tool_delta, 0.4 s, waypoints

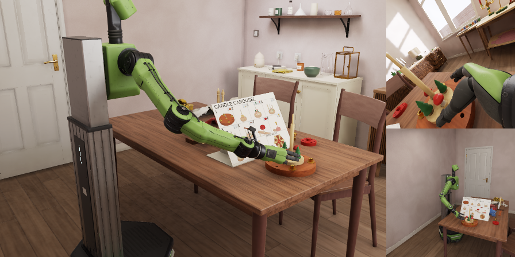R 375 586 1486, 49 41 77, 83 4 -55, 96, tips 15 -12 123, 23 105 124, 6 103 126, -10 40 66. Base. Camera 672, -1 30 95, 100 2 0

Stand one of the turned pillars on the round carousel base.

R503499501501499499500t500503500i500495500m501499499r500500500 B500500500
